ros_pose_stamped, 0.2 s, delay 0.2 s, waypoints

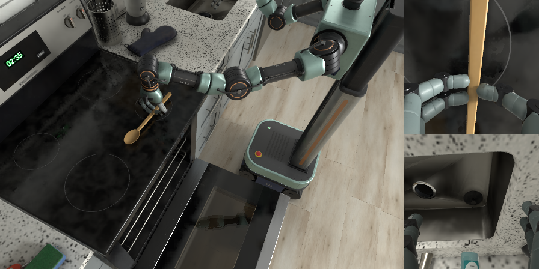R 659 -239 990, 44 0 -90, 0 100 0, 126, tips 0 -75 146, 12 74 147, -12 74 147. L 602 567 934, 1 1 -100, -100 9 -1, 8, tips 0 15 129, 12 -10 130, -12 -10 130. Camera 167 1137 1834, 20 -52 -83, -90 -42 5
right_pose: {position: {x: 0.6586, y: -0.2386, z: 0.9899}, orientation: {x: 0.001, y: 0.974, z: 0.000, w: 0.228}}
right_gripper: {position: 0.1261}
right_thumb: {thumb_x: 0.0000, thumb_y: -0.0749, thumb_z: 0.1456}
right_index: {index_x: 0.0115, index_y: 0.0736, index_z: 0.1467}
right_middle: {middle_x: -0.0115, middle_y: 0.0736, middle_z: 0.1467}
left_pose: {position: {x: 0.6016, y: 0.5665, z: 0.9335}, orientation: {x: -0.675, y: 0.738, z: 0.003, w: 0.007}}
left_gripper: {position: 0.0078}
left_thumb: {thumb_x: 0.0000, thumb_y: 0.0146, thumb_z: 0.1289}
left_index: {index_x: 0.0115, index_y: -0.0104, index_z: 0.1301}
left_middle: {middle_x: -0.0115, middle_y: -0.0101, middle_z: 0.1301}

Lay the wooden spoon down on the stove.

right_pose: {position: {x: 0.6582, y: -0.2375, z: 0.9903}, orientation: {x: 0.000, y: 0.975, z: -0.003, w: 0.222}}
left_pose: {position: {x: 0.6066, y: 0.5605, z: 0.9174}, orientation: {x: -0.678, y: 0.735, z: 0.003, w: 0.011}}
left_gripper: {position: 0.0000}
left_thumb: {thumb_x: 0.0000, thumb_y: -0.0016, thumb_z: 0.1184}
left_index: {index_x: 0.0115, index_y: 0.0029, index_z: 0.1227}
left_middle: {middle_x: -0.0115, middle_y: 0.0038, middle_z: 0.1212}
